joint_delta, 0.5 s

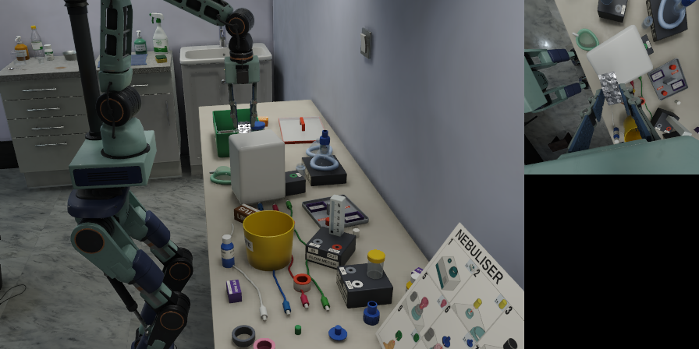R joints 13 3 -2 112 5 67 72, 401 -78 286, 0 9 -100, 100 0 0, 35. Torso joints 347. Base. Camera 362 -1514 793, 6 90 -43, 100 -7 -2

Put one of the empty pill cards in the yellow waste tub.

R583586418429527485537495
